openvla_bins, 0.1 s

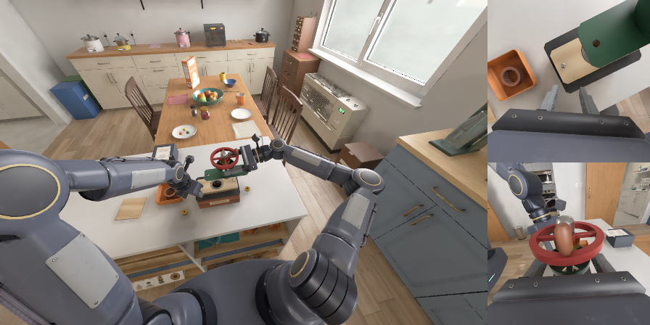R -74 8 673, -96 28 3, -19 -72 67, 79. L -205 128 688, 10 45 89, 94 25 -23, 42. Base. Camera 721, 0 -68 -73

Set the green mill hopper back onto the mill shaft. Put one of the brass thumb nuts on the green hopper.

116 132 128 128 128 128 140 116 140 125 139 131 126 97 128 128 128
